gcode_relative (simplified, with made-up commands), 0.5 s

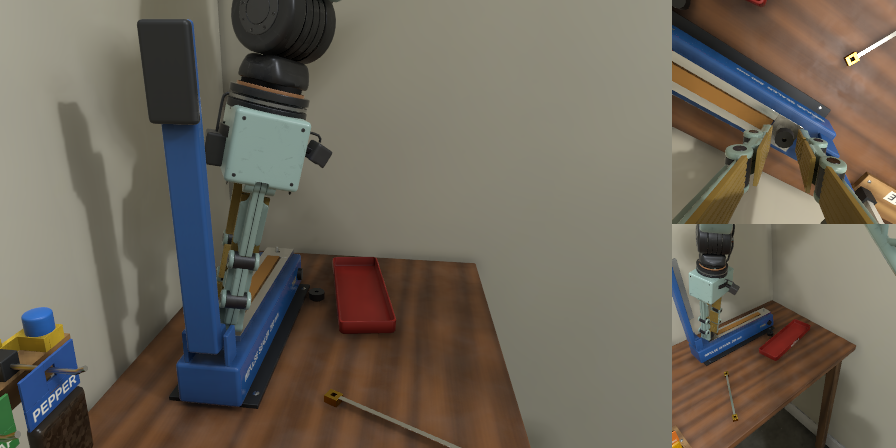R 901 -97 102, 21 10 -97, -41 91 0, 35. Camera 692 451 400, 13 -94 -32, -99 -14 1

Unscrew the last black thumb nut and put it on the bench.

G91 G1 X-0.8 Y0.6 Z0.4 A0.2 B-0.1 C-6.6 S19.4
